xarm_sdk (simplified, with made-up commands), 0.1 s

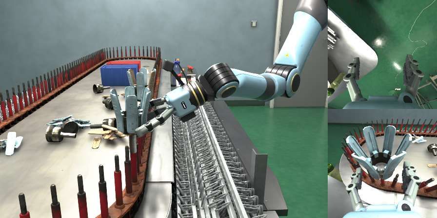R 730 -372 179, 74 -53 -42, -58 -82 1, 96. L 615 241 165, 0 0 -100, 0 100 0, 104. Camera 1160 171 417, -67 -69 -28, -72 70 -1
right.set_servo_cartesian([729.6, -371.8, 179.0, 179.0, -64.9, -34.4])
right.set_gripper_position(784)
left.set_servo_cartesian([614.8, 241.1, 165.0, 180.0, 0.0, -180.0])
left.set_gripper_position(850)

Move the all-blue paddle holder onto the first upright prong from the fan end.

right.set_servo_cartesian([743.1, -381.7, 176.3, 178.9, -64.9, -34.4])
right.set_gripper_position(490)
left.set_servo_cartesian([614.7, 241.2, 165.2, 180.0, 0.0, -180.0])
